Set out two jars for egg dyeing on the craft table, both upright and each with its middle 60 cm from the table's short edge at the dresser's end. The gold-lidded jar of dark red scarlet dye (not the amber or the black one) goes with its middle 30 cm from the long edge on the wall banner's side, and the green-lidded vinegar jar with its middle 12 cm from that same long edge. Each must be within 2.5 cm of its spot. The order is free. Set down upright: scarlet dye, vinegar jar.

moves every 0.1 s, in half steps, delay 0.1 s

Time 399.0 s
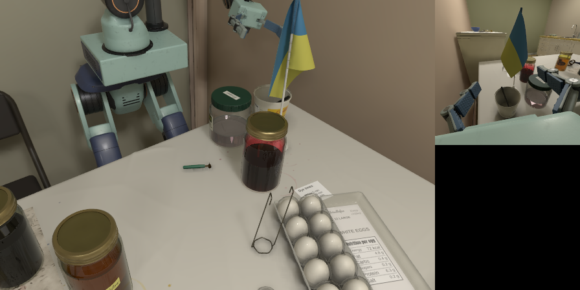C538 R536590484532515406410472465138e486497529

hold
R497502496502502500500
R492504489508506498500
R486508478516512497500
R478514470521516494500
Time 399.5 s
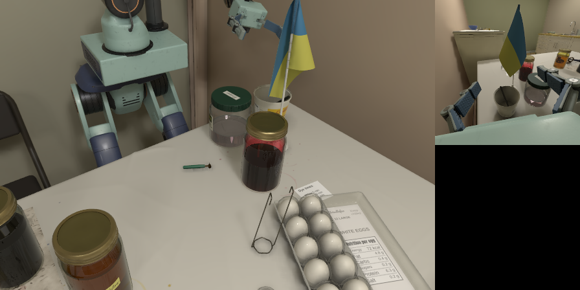C538 R535591483529519406409475467138e486497528

R473516465525518493500
R470516461527520495500
R472516461527522495500
R472516463527522495500
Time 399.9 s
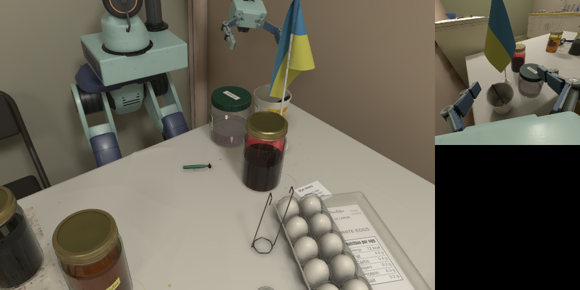C538 R529594475517536408404484476138e481491520

R470514461527522495500
R470514461527520493500
R472514463527520493500
R473514465526520495500
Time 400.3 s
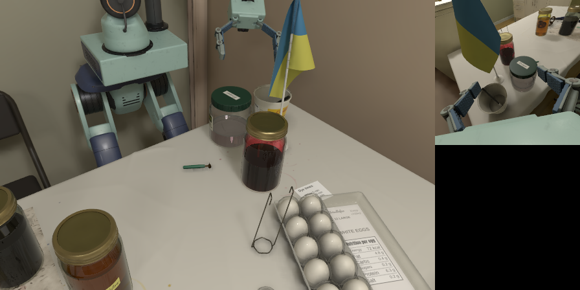C538 R523597466505553415401493490138e474486511

R473514465527522495500
R473514467527522495500
R475514466527520493500
R477516468527520493500
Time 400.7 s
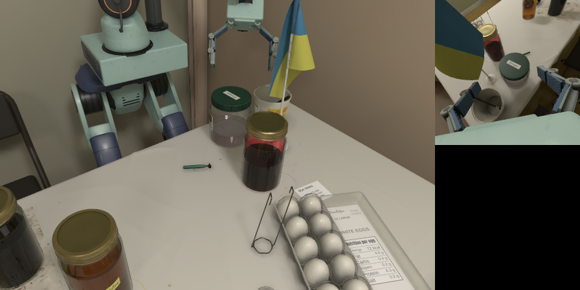C538 R517600459495569428400498505138e467482504

R482518473526520495500
R485520476524518495500
R490516482517514495500
R493510487511510496500
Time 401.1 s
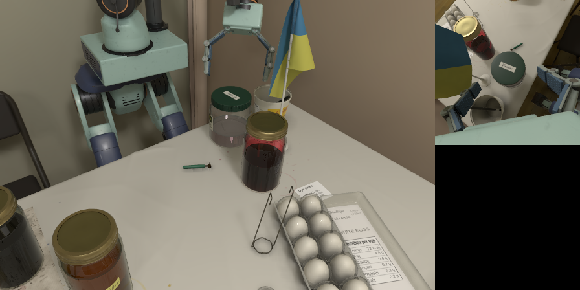C538 R513605453489582443402500519138e463480499

R499506494506504499500
hold
R500502500
hold
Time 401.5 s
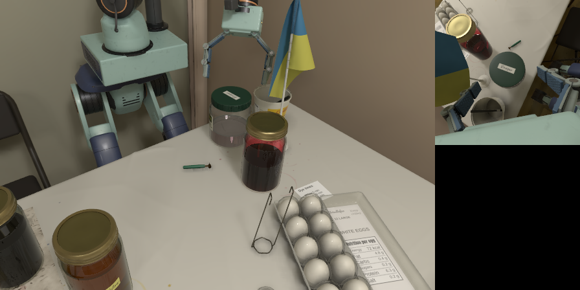C538 R512606451488584447402500522138e462480498

hold
R500508498
R498524492
R497542484
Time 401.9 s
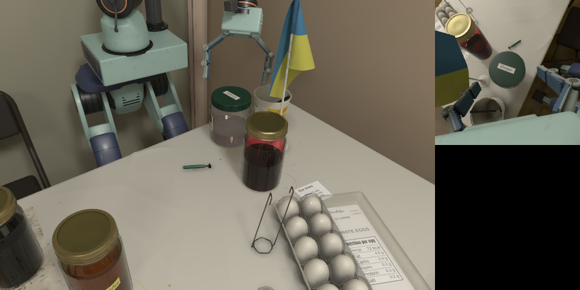C538 R512607451488584447402500522138e463481498

R494558481502502500500
R494566479
R495568476
R496560480
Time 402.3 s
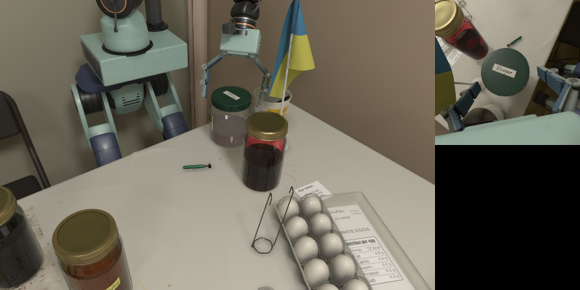C538 R511620447487584448403500523138e473485495

R497546484
R498532490
R498522492
R499510496
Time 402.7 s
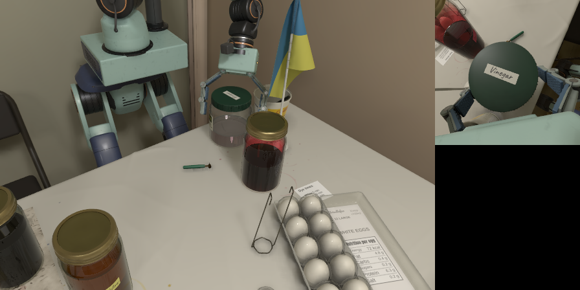C538 R510630443487584448403500523138e483490494

R500504498
hold
R500500500500500500460
R500500500500500500460
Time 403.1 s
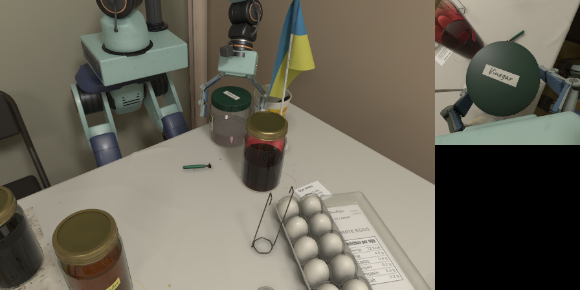C538 R510631443488584448403500523138e484491493

R500500500500500500460
R500500500500500500460
R500500500500500500460
R502500502500498500460
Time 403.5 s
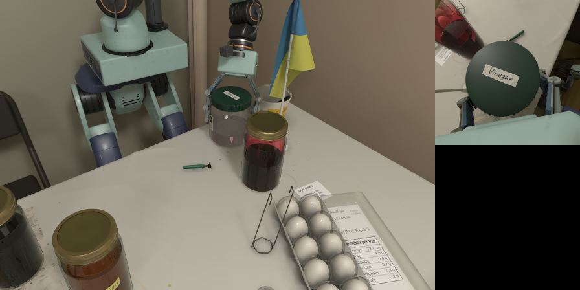C538 R510631443487584448403500523107e484491493

R500500500500498500490
R500500500500500500490
R500500500500500500490
hold
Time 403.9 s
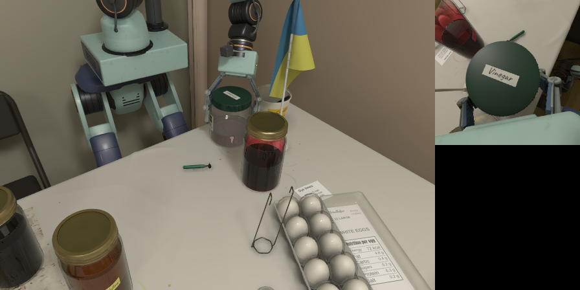C538 R510631443488584448403500522107e484491493

hold
hold
hold
R498490498
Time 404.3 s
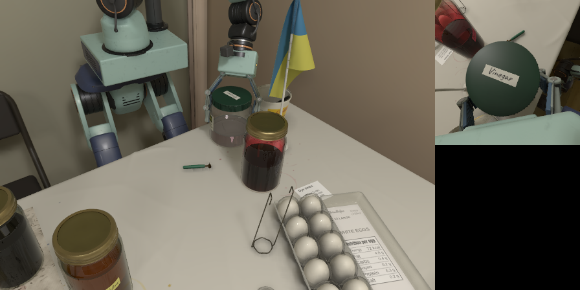C538 R510631443488584447402500522107e484491493

R493478495
R480464482
R463458467
R444468452
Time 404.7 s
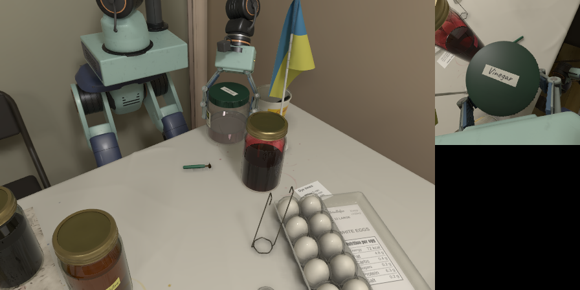C538 R507626440488584448402500522107e479488493

R433484442498498500500
R428494437498498500500
R428496437
R428496437498500500500e485498485
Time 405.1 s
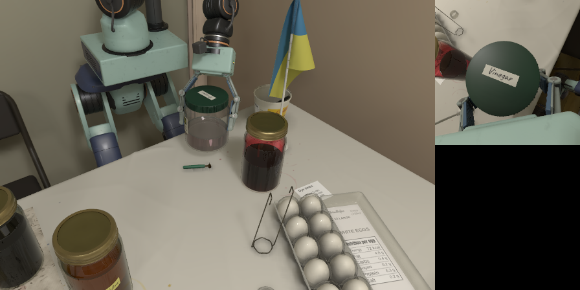C538 R493623427489584447402500520107e471484489

R431498438498498500500e491500485
R429496439
R428496437498498500500
R428496437498498500500
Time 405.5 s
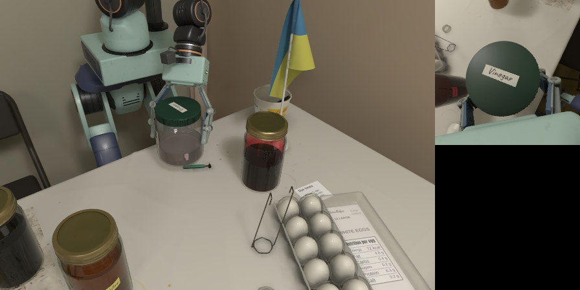C538 R477623413490584447402500519107e468484485

R429496439498498502500
R428496437498498500500
R431496438498498500500
R438496445
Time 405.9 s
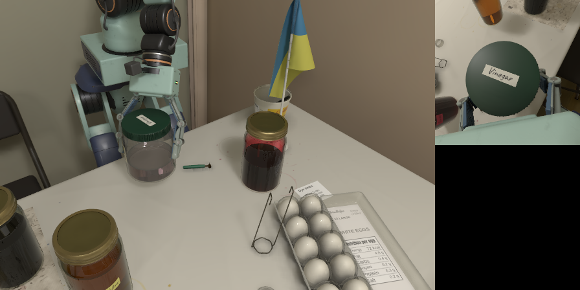C538 R462623400491584447401500517107e462484476

R451498457498498500500
R466500472
R480500483
R493498493
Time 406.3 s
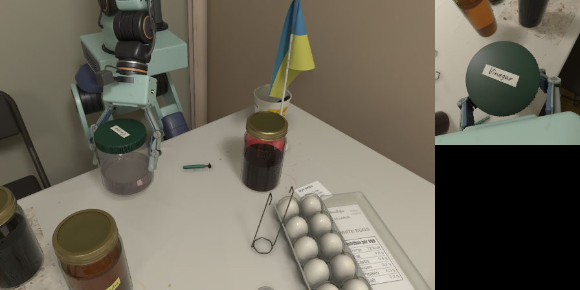C538 R452624391492584446401501516107e455485468

hold
hold
hold
R500508502500498502500
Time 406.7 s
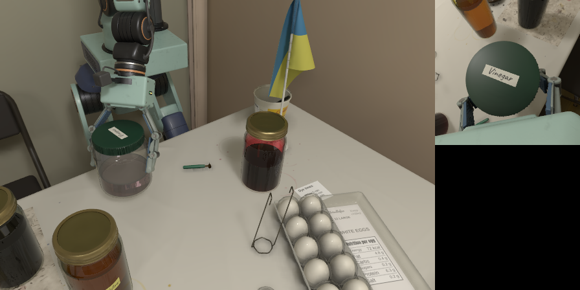C538 R451624390492584446401501516107e454485467

R500520502
R500526500
R500522502
R502514502
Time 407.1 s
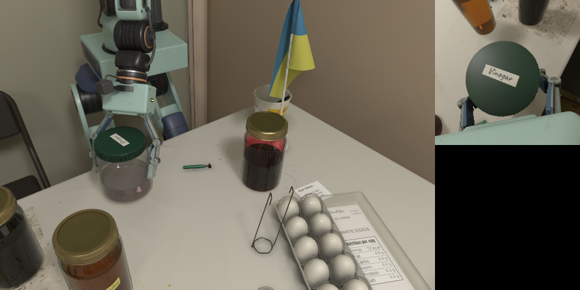C538 R451629390491584446401500515107e455487462

R500508502
hold
hold
hold
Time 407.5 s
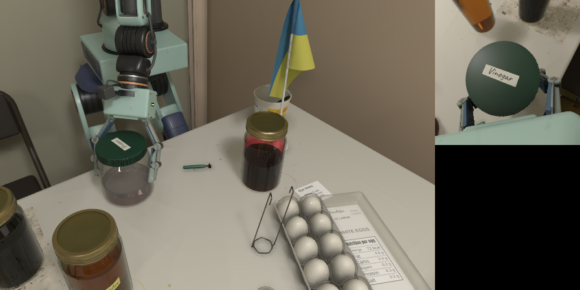C538 R452631391492584447401500515107e455489460

R500500500500500500530
hold
hold
hold
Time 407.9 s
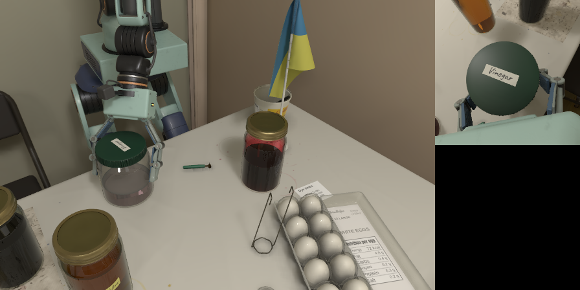C538 R452631390492584446401500515119e455489459

hold
hold
hold
hold
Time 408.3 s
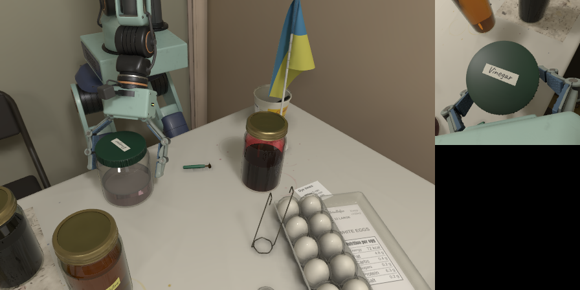C538 R452631391492584446401500515137e455489459

R501484504
R501464506
R503448505500498500500
R504442507
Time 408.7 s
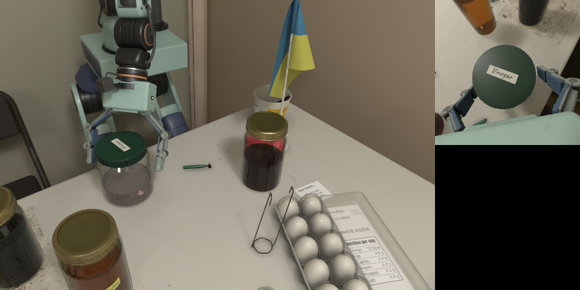C538 R452625391492584446401500515137e455487464

R504440509500498500500
R508450509500496500500
R507464505
R507472505502496502500
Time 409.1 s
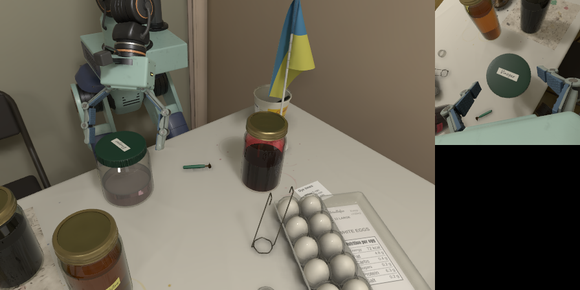C538 R453613393493584446401500512137e455481478

R509472504502496502500
R511466502500494500500
R515464503498492500500
R532458508500482500500
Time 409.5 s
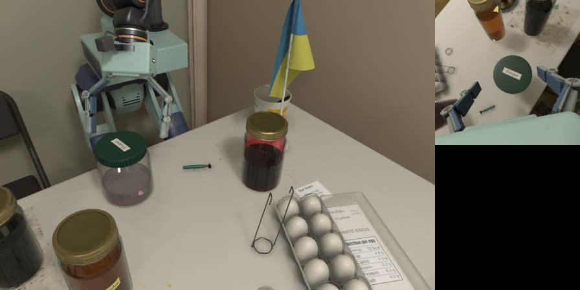C538 R455606393495584446400500508137e464482489

R553458512500470500500e500496549
R562476512500466500500e470488524
R564496514500466500486
R566508515500464500500
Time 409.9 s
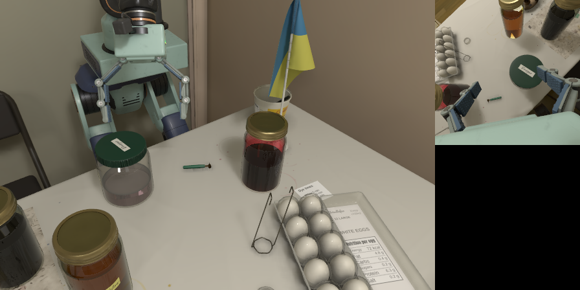C538 R467599396507584447401500487137e463481498

R569510521500464500500
R572506524500466500500
R575502530500466500500
R580498533500464498500
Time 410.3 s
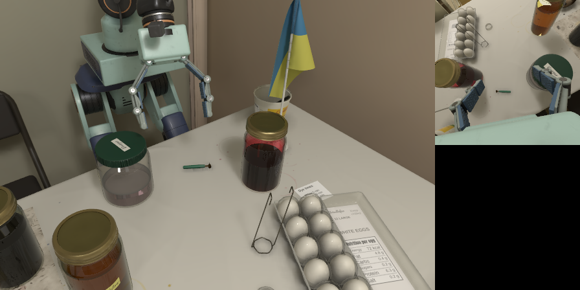C538 R482601401520585450408499461123e454478495

R581494537500464498500
R585486540500464498500
R589482539502464500500
R585482530502468500500
